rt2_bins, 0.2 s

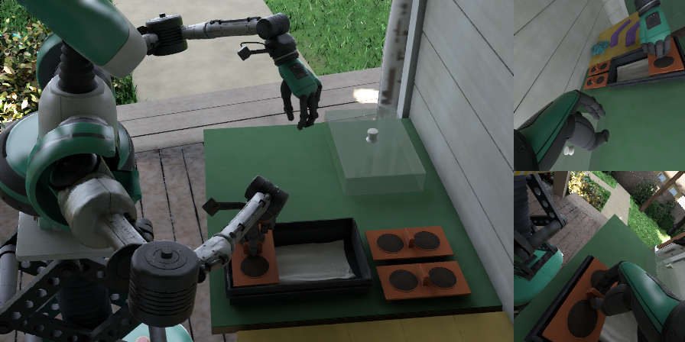R 354 -161 883, -1 -9 -100, 6 99 -9, 7, tips 15 33 126, 21 56 123, 4 54 121, -10 40 66, -22 39 59. L 520 108 1001, 0 0 -100, -46 89 0, 26, tips 15 -27 124, 24 -67 125, 6 -67 125, -10 -40 66, -21 -39 59. Base. Camera 154 -1150 1856, 17 77 -61, 98 -21 -1

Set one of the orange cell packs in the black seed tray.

0 127 128 122 127 128 128 255 128 128 128 128 128 128 128 128 128 128 128 128 128 128 128 128 128 128 128 128 128 187 128 128 128 128 128 128 128 128 128 128 128 128 128 128 128 128 128 128
